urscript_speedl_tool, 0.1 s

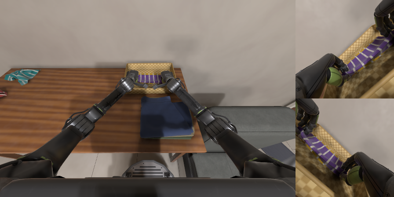R 114 545 596, 0 88 47, -16 -46 87, 9, tips 15 35 124, 21 58 125, 4 59 125, -13 59 122, -28 60 109. L -87 543 599, 0 88 47, -14 46 -87, 9, tips 15 -36 124, 21 -59 126, 4 -60 125, -13 -57 122, -28 -60 110. Base. Head 0 52. Camera 1353, 0 79 61, 100 0 0

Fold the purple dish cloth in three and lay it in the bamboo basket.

speedl(in_tool([0.000, 0.000, 0.000, 0.00, 0.00, 0.00]), a=5) # right
rq_move(206) # right
set_thumb([0.000, 0.000, 0.000]) # right
set_index([0.000, -0.009, 0.000]) # right
set_middle([0.000, 0.000, 0.000]) # right
set_ring([0.000, 0.000, 0.000]) # right
set_little([0.007, 0.028, 0.000]) # right
speedl(in_tool([0.000, 0.000, 0.000, 0.00, 0.00, 0.00]), a=5) # left
rq_move(206) # left
set_thumb([0.000, 0.000, 0.000]) # left
set_index([0.000, 0.000, 0.000]) # left
set_middle([0.001, 0.013, 0.000]) # left
set_ring([0.000, 0.000, 0.000]) # left
set_little([0.000, 0.000, 0.000]) # left
set_base([0.000, 0.000, 0.00])
set_head([0.00, 0.00])
